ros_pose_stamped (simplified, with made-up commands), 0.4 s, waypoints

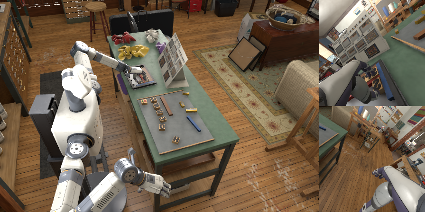R 403 -381 270, 0 0 -100, 100 0 0, 96, tips 15 -12 123, 21 106 124, 4 106 125, -13 107 122, -28 104 102. L 361 669 47, 25 10 -96, -91 -32 -27, 46, tips 15 -16 124, 24 -77 126, 6 -77 125, -10 -41 65, -22 -39 59. Base. Camera 363 -862 1249, 7 71 -70, 100 -7 3
right_pose: {position: {x: 0.4029, y: -0.3807, z: 0.2695}, orientation: {x: 0.707, y: 0.707, z: 0.000, w: 0.000}}
right_gripper: {position: 0.0960}
right_thumb: {thumb_x: 0.0150, thumb_y: -0.0121, thumb_z: 0.1231}
right_index: {index_x: 0.0211, index_y: 0.1057, index_z: 0.1242}
right_middle: {middle_x: 0.0040, middle_y: 0.1063, middle_z: 0.1253}
right_ring: {ring_x: -0.0125, ring_y: 0.1067, ring_z: 0.1216}
right_little: {little_x: -0.0281, little_y: 0.1044, little_z: 0.1022}
left_pose: {position: {x: 0.3614, y: 0.6694, z: 0.0466}, orientation: {x: -0.810, y: 0.570, z: -0.076, w: 0.113}}
left_gripper: {position: 0.0462}
left_thumb: {thumb_x: 0.0146, thumb_y: -0.0161, thumb_z: 0.1243}
left_index: {index_x: 0.0240, index_y: -0.0775, index_z: 0.1255}
left_middle: {middle_x: 0.0065, middle_y: -0.0771, middle_z: 0.1255}
left_ring: {ring_x: -0.0101, ring_y: -0.0408, ring_z: 0.0650}
left_little: {little_x: -0.0218, little_y: -0.0393, little_z: 0.0587}
base: {forward: 0.0000, left: 0.0000, turn_left: 0.000}

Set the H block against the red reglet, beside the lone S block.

right_pose: {position: {x: 0.4024, y: -0.3808, z: 0.2697}, orientation: {x: 0.707, y: 0.707, z: 0.000, w: 0.000}}
left_pose: {position: {x: 0.3859, y: 0.5924, z: 0.0816}, orientation: {x: -0.718, y: 0.686, z: -0.082, w: 0.088}}
left_gripper: {position: 0.0497}
left_thumb: {thumb_x: 0.0146, thumb_y: -0.0141, thumb_z: 0.1243}
left_index: {index_x: 0.0240, index_y: -0.0786, index_z: 0.1255}
left_middle: {middle_x: 0.0065, middle_y: -0.0792, middle_z: 0.1255}
left_ring: {ring_x: -0.0101, ring_y: -0.0398, ring_z: 0.0657}
left_little: {little_x: -0.0215, little_y: -0.0394, little_z: 0.0589}
